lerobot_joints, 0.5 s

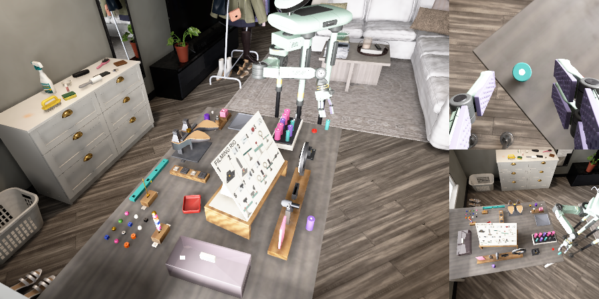R joints -30 101 -87 118 -103 73 62, 223 539 112, -1 46 -89, 100 1 0, 60. Torso joints 612. Base. Camera 1404 1653 1063, -31 -72 -62, -90 44 -6
{"j1.pos": -30.4, "j2.pos": 101.0, "j3.pos": -87.1, "j4.pos": 118.1, "j5.pos": -102.9, "j6.pos": 73.5, "j7.pos": 61.8, "grip.pos": 50, "t1.pos": 611.8, "forward.pos": 0.0, "left.pos": 0.0, "turn_left.pos": 0.0}

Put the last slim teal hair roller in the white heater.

{"j1.pos": -31.7, "j2.pos": 99.0, "j3.pos": -90.2, "j4.pos": 117.0, "j5.pos": -106.0, "j6.pos": 71.7, "j7.pos": 62.0, "grip.pos": 34, "t1.pos": 611.8, "forward.pos": 0.1, "left.pos": -0.1, "turn_left.pos": 0.0}
